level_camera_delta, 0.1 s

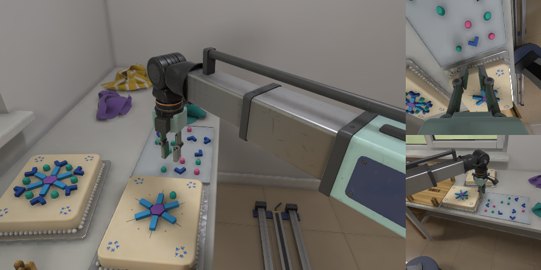R -70 436 584, 0 100 0, 93 0 -38, 22. Base. Camera 538, 2 54 84, 100 -3 0

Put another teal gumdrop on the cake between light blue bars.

R488507572500483500500 B500500500
